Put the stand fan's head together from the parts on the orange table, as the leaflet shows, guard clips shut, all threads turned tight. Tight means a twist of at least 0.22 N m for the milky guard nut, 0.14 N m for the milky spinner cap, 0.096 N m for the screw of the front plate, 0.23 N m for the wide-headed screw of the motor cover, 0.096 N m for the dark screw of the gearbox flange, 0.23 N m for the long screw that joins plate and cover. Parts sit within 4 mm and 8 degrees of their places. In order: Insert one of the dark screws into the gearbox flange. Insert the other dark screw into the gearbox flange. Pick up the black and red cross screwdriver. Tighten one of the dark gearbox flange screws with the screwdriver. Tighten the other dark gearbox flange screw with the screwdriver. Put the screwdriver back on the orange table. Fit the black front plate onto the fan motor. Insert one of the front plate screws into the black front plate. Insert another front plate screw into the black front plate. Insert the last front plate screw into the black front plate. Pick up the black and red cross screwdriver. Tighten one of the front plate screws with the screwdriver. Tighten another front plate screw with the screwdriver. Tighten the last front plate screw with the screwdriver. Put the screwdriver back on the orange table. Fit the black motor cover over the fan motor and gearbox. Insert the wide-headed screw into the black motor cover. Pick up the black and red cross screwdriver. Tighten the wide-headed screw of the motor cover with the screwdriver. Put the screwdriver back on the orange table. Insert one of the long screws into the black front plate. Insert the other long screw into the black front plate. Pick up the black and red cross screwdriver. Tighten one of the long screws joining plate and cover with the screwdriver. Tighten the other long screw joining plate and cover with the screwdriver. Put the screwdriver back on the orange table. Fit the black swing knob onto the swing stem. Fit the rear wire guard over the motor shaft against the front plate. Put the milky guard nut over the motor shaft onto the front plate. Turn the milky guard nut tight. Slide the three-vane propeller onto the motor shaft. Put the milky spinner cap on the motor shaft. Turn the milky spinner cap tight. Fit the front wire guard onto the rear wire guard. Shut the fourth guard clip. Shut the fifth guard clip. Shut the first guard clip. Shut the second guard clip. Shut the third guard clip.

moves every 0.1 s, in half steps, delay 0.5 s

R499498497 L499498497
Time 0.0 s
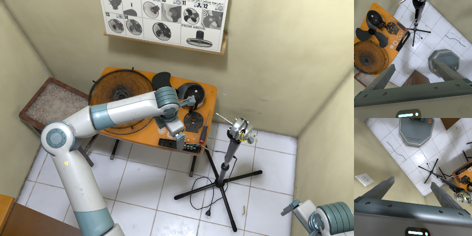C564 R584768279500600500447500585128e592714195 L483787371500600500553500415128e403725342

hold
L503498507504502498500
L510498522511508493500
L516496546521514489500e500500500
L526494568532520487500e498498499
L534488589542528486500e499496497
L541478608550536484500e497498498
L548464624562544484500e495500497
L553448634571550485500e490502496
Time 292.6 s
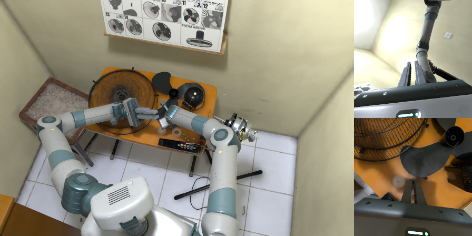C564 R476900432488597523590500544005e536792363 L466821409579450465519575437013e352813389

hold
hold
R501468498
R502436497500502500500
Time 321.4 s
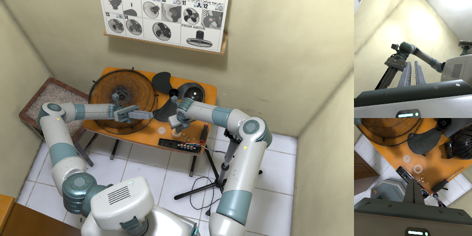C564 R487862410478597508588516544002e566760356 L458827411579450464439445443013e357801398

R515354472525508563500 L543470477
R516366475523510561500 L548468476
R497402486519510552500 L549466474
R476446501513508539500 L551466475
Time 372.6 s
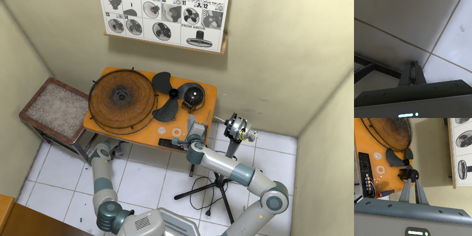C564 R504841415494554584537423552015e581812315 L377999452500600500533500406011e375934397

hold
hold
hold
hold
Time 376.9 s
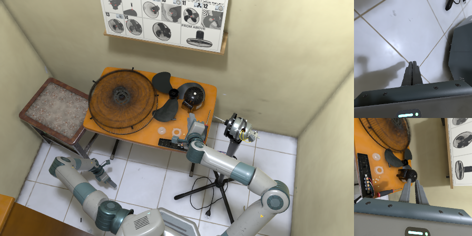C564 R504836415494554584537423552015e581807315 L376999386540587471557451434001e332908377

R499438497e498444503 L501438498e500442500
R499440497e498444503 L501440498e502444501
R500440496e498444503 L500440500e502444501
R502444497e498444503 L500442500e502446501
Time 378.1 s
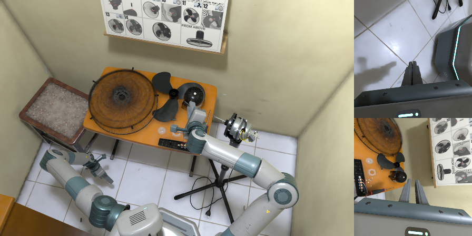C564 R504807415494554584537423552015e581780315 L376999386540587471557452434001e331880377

R499442497e498446503 L500444500e502448501
R501444498e498446503 L501442498e502448501
R501444498e498446503 L501444498e502448501
R502444497e500446504 L501444498e502446501
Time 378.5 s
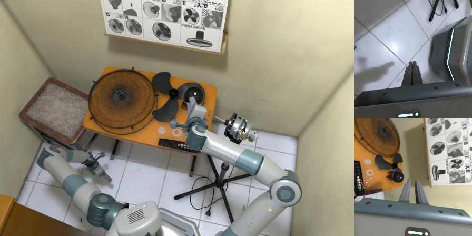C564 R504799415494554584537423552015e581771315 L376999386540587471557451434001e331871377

R502444497e500446504 L500444500e502446501
R502444497e500446504 L500444500e502446501
R502440497e498444503 L500440500e500444500
R502442497e498444503 L501440498e502444501
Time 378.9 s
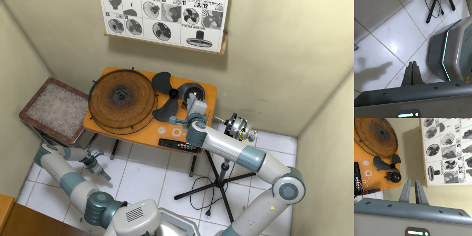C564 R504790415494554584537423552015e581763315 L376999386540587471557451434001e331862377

R500438496e498444503 L501438498e500442500
R500442496e498444503 L501440498e502446501
R501440498e498444503 L500440500e502444501
R501442498e498444503 L500440500e502444501
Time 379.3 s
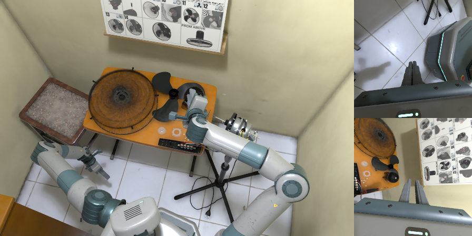C564 R504781415494554584537423552015e581754315 L376991386540587471557452434001e332854377

R501440498e498444503 L500440500e502444501
R500442496e498444503 L501442498e502446501
R500442496e500446504 L501442498e502446501
R500442496e500446504 L501442498e502446501
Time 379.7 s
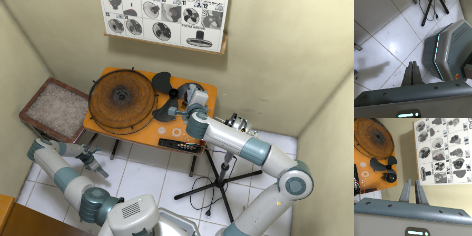C564 R504772415494554584537423552015e581745315 L376982386540587471557451434001e331845377

R502442497e500446504 L501442498e502446501
R502442497e498444503 L501442498e502446501
R502442497e498444503 L501442498e502446501
R502442497e498444503 L500442500e502446501
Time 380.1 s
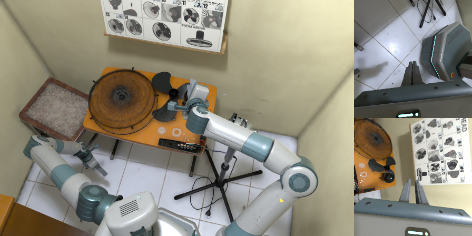C564 R504763415494554584537423552015e581736314 L376973386540587471557451434001e331836377

R502442497e498444503 L500442500e502446501
R501444498e499446506 L500444500e503448502
R499450497e500448507 L501448498e505452503
R500458496e500452507 L501456498e508458503
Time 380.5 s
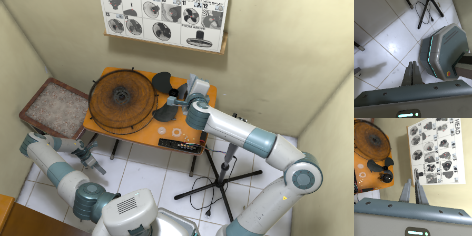C564 R504754415494554584537423552015e581727315 L376964386540587471557452434001e331827377

R500466496e500464504 L501466498e506468501
R502476497e500476504 L501476498e503478502
R502484497 L499484497e502488501
hold
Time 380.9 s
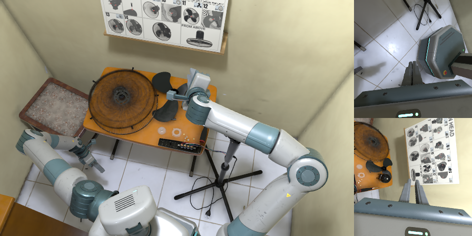C564 R504746415494554584537423552015e581718315 L376955387540587471557451434001e332818377

hold
hold
hold
L532454487505518492500
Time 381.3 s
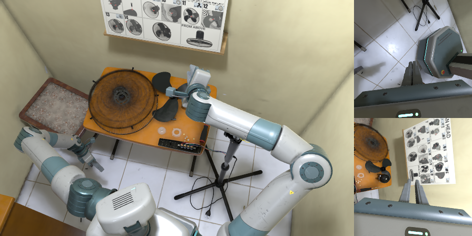C564 R504742415494554584537423552015e581713315 L376951386540587471557451434001e332814377

L565412475511536483500
L594376467516550475500
L606364462518556471500
L610360463521558471500
L614360468522558472500
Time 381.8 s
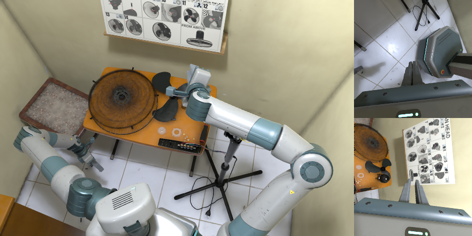C564 R504741415494554584537423552015e581713315 L376951386540587470557451434001e332813377

L616362476524558473500
L619366483525560475500
L624372495528560478500
L628378507529558480500
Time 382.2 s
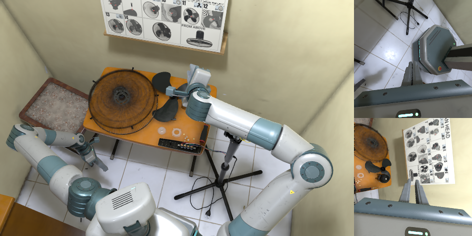C564 R504741415494554584537423552015e581713315 L389933382542584467532452418001e327802376

L631386520528556485500e549484561
L634394532528554489500
L635404544528552494500
L639414554527548498500
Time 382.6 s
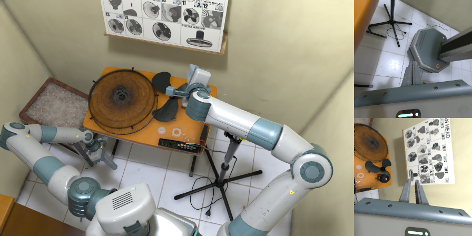C564 R504741415494554584537423552015e581713315 L408912378543583464497462408001e325796375

L642422560527544503500
L645432567527540505500
L646442572527534510500e662472603
L648452576528530512500
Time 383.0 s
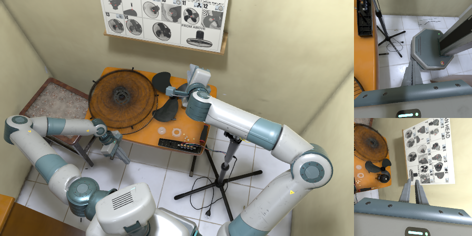C564 R504741415494554584537423552015e581713315 L428895382539585465466478409001e334793386

L649464579527524517500
L651476580527520517500
L651488583528516520500
L653496584528514520500
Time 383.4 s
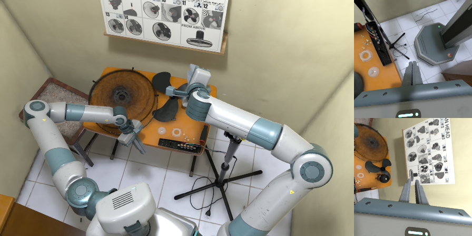C564 R504741415494554584537423552015e581713315 L450883391529590469444490417001e355791402

L653504584528510522500e712480524
L648512580528506522500e708488507
L625532568526502519500
L593556551522500514500
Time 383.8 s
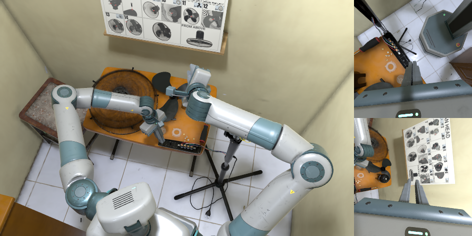C564 R504741415494554584537423552015e581713315 L474878404518596479434496425001e385787414

L555582529
L525592516
L507572507
L499542502
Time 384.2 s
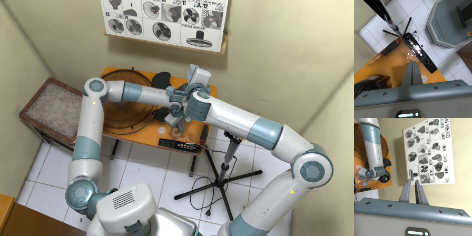C564 R504741415494554584537423552015e581712315 L497879417505600492430498428001e417785417

hold
L498504499
hold
hold
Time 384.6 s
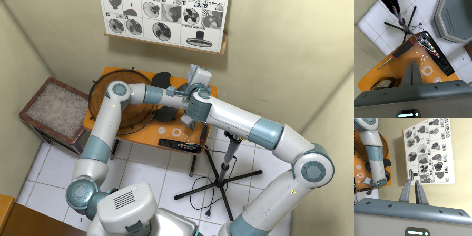C564 R504741415494554584537423552015e581712315 L507892423500600499430499428001e429792415

hold
hold
L499512497
L499526497
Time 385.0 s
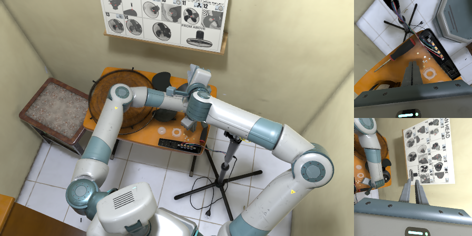C564 R504741414494554584537423552015e581712315 L507894423500600500430500428001e429794414

L499536497
L497536498
L497530498
L498522499
L500514500
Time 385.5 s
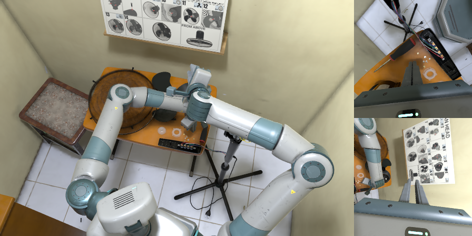C564 R504741414494554584537423552015e581712315 L507896423501600500430500428001e429795414

hold
hold
hold
hold
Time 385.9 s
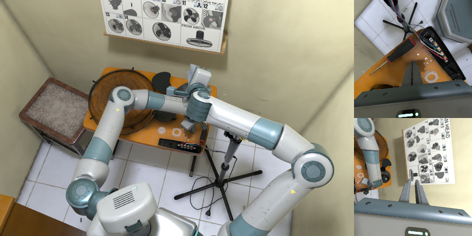C564 R504741415494554584537423552015e581712315 L507902423500600500431500428001e430798414

L499500497500502500511
hold
hold
L499500497500500500500
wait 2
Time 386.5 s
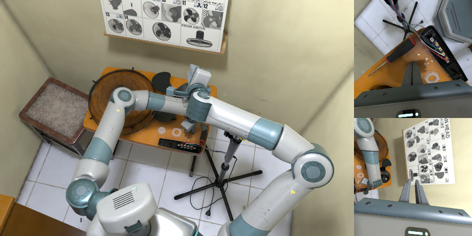C564 R504741414494554584537423552015e581712315 L507902423500600500431500428001e430799413

hold
hold
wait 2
R487544513510478480500 L499470497
R476590527519454462500 L496438500498500499500
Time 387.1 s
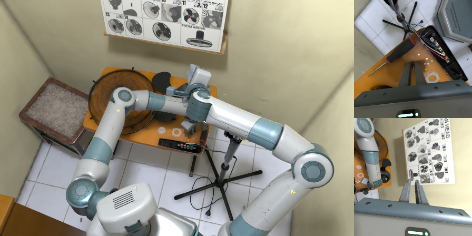C564 R504741415494554584537423552015e581712315 L507902423500600500430500428012e430799413

R467634534525436449500e547592541 L484406507490496494500
R464650532527428446500e550604541 L466392517479492489500
R462656523521426447500e548604537 L446386523466486479500
R462660516516426451497e540598534 L432384530459484472500
R466664509508432458500e528580531 L425384533453484466500
R472668504497438463500 L423382537453484461500
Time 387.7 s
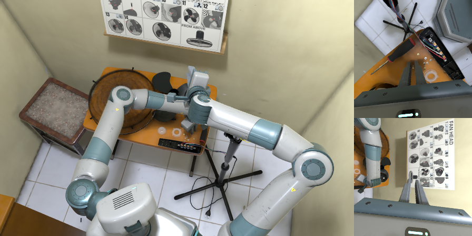C564 R501752418486549586516415551015e584719319 L506895423501600499430500428012e428795415

R480670497485450472500 L423382537457486456500
R485672493473464479500e473520540 L421382536459486453500
R492672490458482488500e456508548 L421382536462488451500
R497672489447502495500e440504559 L421380536466488448500
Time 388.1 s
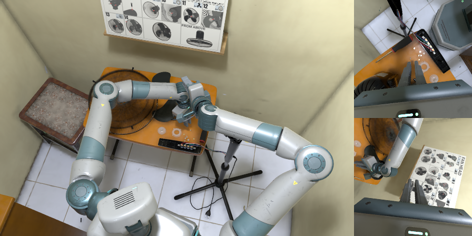C564 R496777422466548581473412540012e591734324 L497878427514597480436493424012e409790417

R505664489437522499500e433510566 L419380535469490448500
R509656489433540501500e429522571 L419378535473490445500
R514644490431554502500e427532572 L419380535477492443500
R516634489432564500500e425540571 L422384534480492445500
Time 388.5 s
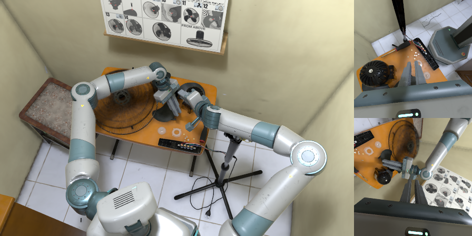C564 R493805422456561566453422541012e589739330 L485860433539583461440490421012e388791415

R520626491436572497500e421544571 L443416523486494458500
R520620491439578495500e417548569 L468450513
R523618493446584492500e408548568
R524614496451588488500
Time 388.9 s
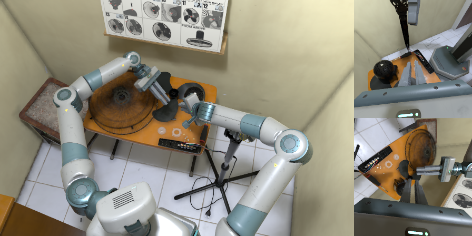C564 R494830421465581547463442572012e578741340 L473841439562562452442495419012e372794410

R525612497458592483500
R524610499464594478500
R524612499472594473500e402590555
R527612503479590470500e419620546
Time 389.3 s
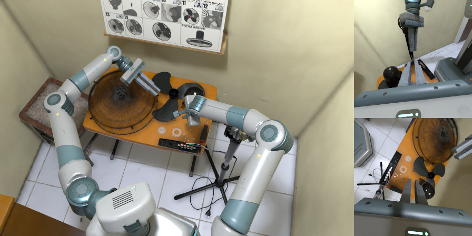C564 R497850421481594527498472596012e566748350 L465831443573546451444500417012e366795407

R526610504487570475500e447628533
R525604506493546484500e471626520
R524598508498524492500e485610512
R522588507
